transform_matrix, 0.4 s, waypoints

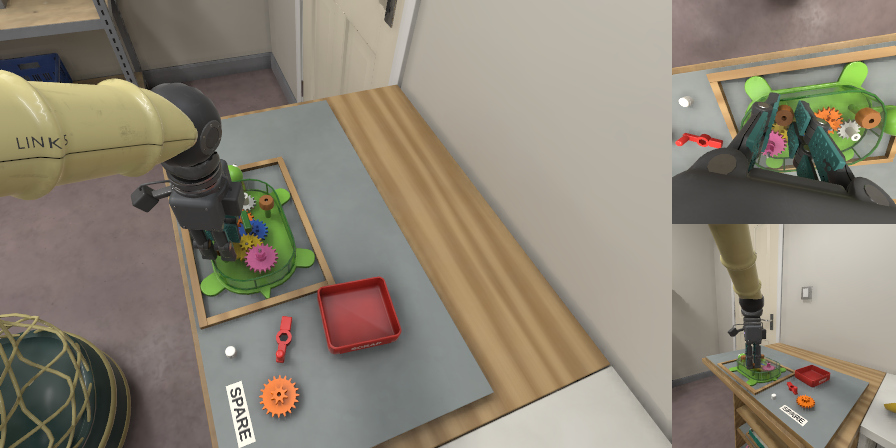R 695 -201 79, 1 0 -100, 53 85 1, 23. Camera 668 -559 594, 32 49 -81, 88 -48 6
matrix: -0.849 0.529 0.013 0.695 0.529 0.849 0.001 -0.201 -0.010 0.007 -1.000 0.079; gripper: 0.023

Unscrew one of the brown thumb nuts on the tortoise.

matrix: -0.962 -0.274 0.004 0.694 -0.274 0.962 0.006 -0.201 -0.005 0.005 -1.000 0.079; gripper: 0.000
